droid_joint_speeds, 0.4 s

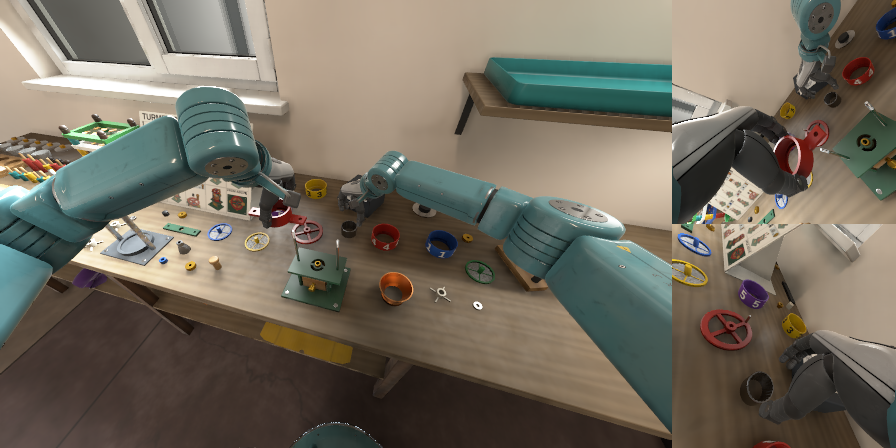R joints 85 16 -84 64 63 -51 24, 657 -45 74, 0 0 -100, 87 50 0, 66, tips 15 6 124, 24 88 126, 6 87 125. L joints 88 32 -65 119 51 -104 54, 501 119 231, 5 20 -98, -97 26 0, 54, tips 15 -10 125, 25 -78 125, 7 -78 125. Torso joints 267. Base. Head 0 45. Camera 166 0 524, 71 0 -71, 0 -100 0

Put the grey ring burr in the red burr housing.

[-0.03, -0.02, -0.03, -0.02, -0.03, 0.05, 0.03, 0.31, 0.000, 0.000, 0.000, 0.000, 0.000, 0.000, 0.000, 0.000, 0.000, 0.00, 0.00, 0.00, 0.00, 0.00, 0.00, 0.00, 0.60, 0.000, 0.000, 0.000, 0.000, 0.000, 0.000, 0.000, 0.000, 0.000, -0.001, 0.000, 0.000, 0.000, 0.00, 0.00]
